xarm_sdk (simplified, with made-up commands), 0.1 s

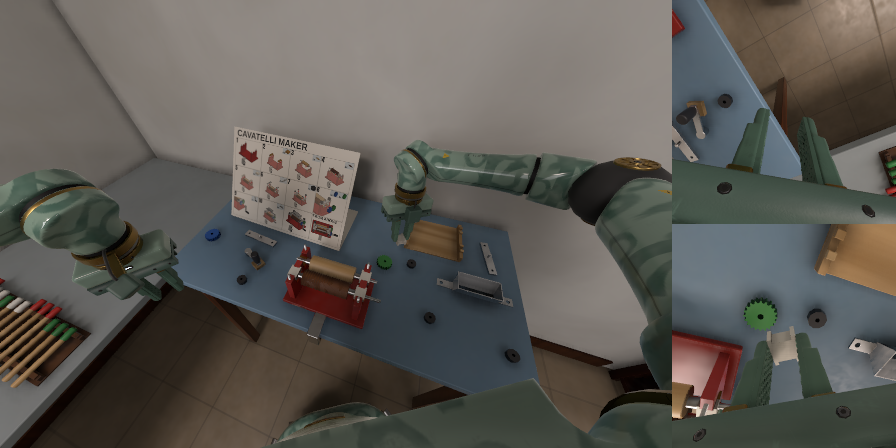R 489 -261 113, -16 0 -99, 1 -100 -1, 23. L 393 260 195, 0 -1 -100, -32 95 -1, 28. Base. Camera 145 -15 588, 66 -13 -74, -19 -98 0
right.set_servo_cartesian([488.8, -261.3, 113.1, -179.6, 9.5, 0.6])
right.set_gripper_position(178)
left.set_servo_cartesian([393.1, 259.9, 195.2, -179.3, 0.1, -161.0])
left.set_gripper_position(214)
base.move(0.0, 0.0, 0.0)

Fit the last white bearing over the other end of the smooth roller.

right.set_servo_cartesian([487.6, -226.6, 118.6, -179.6, 9.5, 22.6])
right.set_gripper_position(5)
left.set_servo_cartesian([393.1, 260.1, 195.2, -179.3, 0.1, -161.0])
base.move(0.1, 0.0, 0.0)
